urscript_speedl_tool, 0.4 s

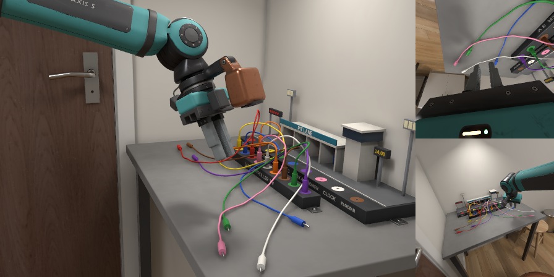R 34 222 752, 38 88 -28, 60 0 80, 19. Camera 342, 0 25 97, 100 -1 0

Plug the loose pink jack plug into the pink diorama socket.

speedl(in_tool([-0.068, -0.130, 0.110, 0.79, -0.21, 1.18]), a=5)
rq_move(210)
